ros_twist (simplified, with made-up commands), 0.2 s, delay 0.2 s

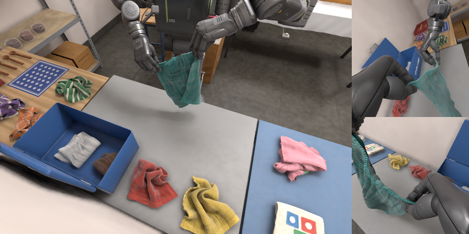R 455 0 1046, -3 50 -86, 99 16 6, 1, tips 14 36 125, 17 51 126, 4 51 126, -13 47 122, -28 49 109. L 478 161 1170, 3 -26 -96, -31 91 -26, 0, tips 14 -39 125, 19 -52 126, 5 -51 126, -13 -48 121, -27 -49 109. Base. Camera 969 207 1514, -53 -14 -84, -25 97 0

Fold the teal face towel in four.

right_twist: {linear: {x: -0.011, y: -0.026, z: 0.028}, angular: {x: -0.29, y: -0.10, z: -0.11}}
right_gripper: {position: 0.000}
right_thumb: {thumb_x: 0.000, thumb_y: 0.000, thumb_z: 0.000}
right_index: {index_x: 0.000, index_y: 0.000, index_z: 0.000}
right_middle: {middle_x: 0.000, middle_y: 0.000, middle_z: 0.000}
right_ring: {ring_x: 0.000, ring_y: 0.000, ring_z: 0.000}
right_little: {little_x: 0.000, little_y: 0.000, little_z: 0.000}
left_twist: {linear: {x: -0.007, y: 0.014, z: -0.040}, angular: {x: 0.08, y: 0.00, z: 0.57}}
left_gripper: {position: 0.000}
left_thumb: {thumb_x: 0.000, thumb_y: 0.000, thumb_z: 0.000}
left_index: {index_x: 0.000, index_y: 0.000, index_z: 0.000}
left_middle: {middle_x: 0.000, middle_y: 0.000, middle_z: 0.000}
left_ring: {ring_x: 0.000, ring_y: 0.000, ring_z: 0.000}
left_little: {little_x: 0.000, little_y: 0.000, little_z: 0.000}
cmd_vel: {linear: {x: 0.000, y: 0.000}, angular: {z: 0.00}}
